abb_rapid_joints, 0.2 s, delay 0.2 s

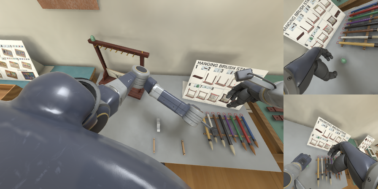R joints 49 90 -64 119 68 -98 63, 443 -161 340, -1 0 -100, 100 0 -1, 28, tips 15 25 125, 24 68 126, 6 68 126, -10 40 66, -22 39 60. L joints 1 65 -98 91 28 -80 88, 427 -100 89, -1 1 -100, -98 20 1, 47, tips 15 -16 124, 24 -78 125, 6 -78 125, -10 -40 66, -21 -39 60. Torso joints 568. Base. Head 34 57. Camera 92 37 675, 45 30 -84, 55 -83 0
T_ROB_R: MoveAbsJ [48.9,90.1,-64.3,119.2,68.1,-97.9,63.4], vmax, fine, tool0;
T_ROB_R: g_MoveTo 27.8;
T_ROB_R: Set_thumb [15.1,25.4,124.7];
T_ROB_R: Set_index [23.6,68.3,125.6];
T_ROB_R: Set_middle [5.9,68.1,125.6];
T_ROB_R: Set_ring [-10.1,40.4,65.7];
T_ROB_R: Set_little [-21.6,38.7,59.7];
T_ROB_L: MoveAbsJ [0.7,65.3,-98.0,90.8,28.1,-80.1,87.5], vmax, fine, tool0;
T_ROB_L: g_MoveTo 46.8;
T_ROB_L: Set_thumb [15.1,-16.0,124.4];
T_ROB_L: Set_index [23.5,-77.7,125.4];
T_ROB_L: Set_middle [5.9,-78.0,124.8];
T_ROB_L: Set_ring [-10.2,-39.8,65.9];
T_ROB_L: Set_little [-21.3,-38.8,59.7];
Set_torso [568.1];
Set_base [0.0,0.0,0.0];
Set_head [33.5,57.3];

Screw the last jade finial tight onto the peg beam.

T_ROB_R: MoveAbsJ [48.8,90.2,-64.2,119.1,68.1,-98.0,63.5], vmax, fine, tool0;
T_ROB_R: Set_thumb [15.2,25.3,124.7];
T_ROB_R: Set_index [23.6,68.0,125.8];
T_ROB_R: Set_middle [5.9,68.2,125.6];
T_ROB_R: Set_ring [-10.2,40.4,65.6];
T_ROB_R: Set_little [-21.3,38.8,59.8];
T_ROB_L: MoveAbsJ [-7.3,63.8,-96.5,81.1,27.2,-77.1,88.8], vmax, fine, tool0;
T_ROB_L: g_MoveTo 46.7;
T_ROB_L: Set_thumb [15.2,-16.0,124.4];
T_ROB_L: Set_index [23.5,-78.1,125.3];
T_ROB_L: Set_middle [5.8,-78.0,124.8];
T_ROB_L: Set_ring [-10.2,-39.8,65.7];
T_ROB_L: Set_little [-21.0,-38.7,59.8];
